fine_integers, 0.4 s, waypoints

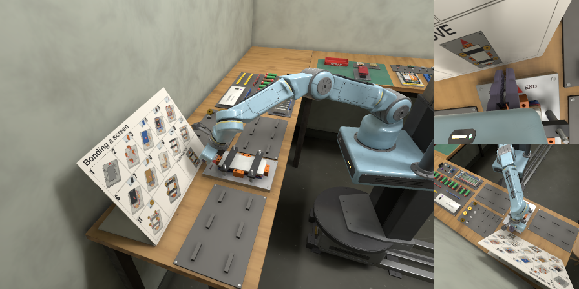R 760 320 29, 47 -10 -88, -19 -98 0, 5. Base. Camera 582 1012 619, 15 -79 -60, -99 -17 -3
75954,31992,2945,29813,-2887,7588,507,0,0,0

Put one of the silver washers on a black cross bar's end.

75159,32633,2520,29955,-2899,7124,753,1,2,-1
